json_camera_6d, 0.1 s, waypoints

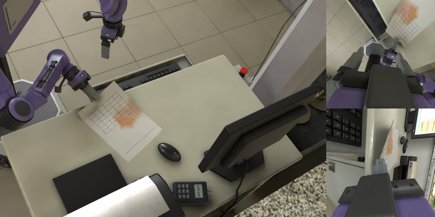R -280 -46 1515, 65 69 31, 58 -20 -79, 1. L -202 -239 1384, -18 52 84, -25 80 -55, 94. Camera 1325, 18 -52 -84
{"right": {"position": [-0.280, -0.046, 1.515], "rotation": [0.485, -0.692, 0.535, 0.584, -0.200, -0.787], "gripper": 0.001}, "left": {"position": [-0.202, -0.239, 1.384], "rotation": [0.952, 0.306, 0.019, -0.246, 0.799, -0.549], "gripper": 0.094}}

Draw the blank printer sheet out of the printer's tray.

{"right": {"position": [-0.279, -0.046, 1.515], "rotation": [0.491, -0.690, 0.532, 0.582, -0.196, -0.790], "gripper": 0.000}, "left": {"position": [-0.202, -0.240, 1.384], "rotation": [0.952, 0.306, 0.018, -0.246, 0.799, -0.549], "gripper": 0.094}}
